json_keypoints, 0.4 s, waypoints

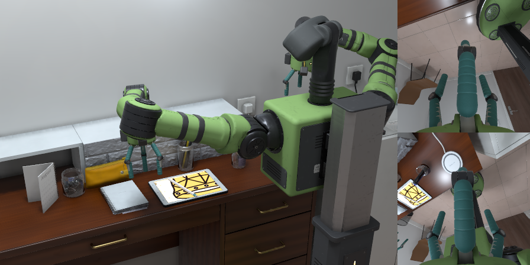R 400 -182 295, 0 1 -100, 0 -100 -1, 102. L 279 432 187, -31 3 -95, 20 -97 -10, 82. Camera -1083 867 993, 82 -37 -43, -41 -91 -1
{"right": {"points": [400.1, -182.6, 415.5, 400.2, -121.0, 295.8, 400.3, -242.9, 295.1]}, "left": {"points": [316.6, 427.8, 301.3, 289.5, 381.7, 182.3, 269.0, 481.5, 192.4]}}

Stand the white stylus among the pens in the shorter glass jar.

{"right": {"points": [400.1, -191.8, 415.5, 400.1, -130.9, 295.5, 400.1, -252.8, 295.5]}, "left": {"points": [331.3, 327.9, 204.1, 319.8, 283.5, 82.6, 291.8, 378.4, 91.2]}}
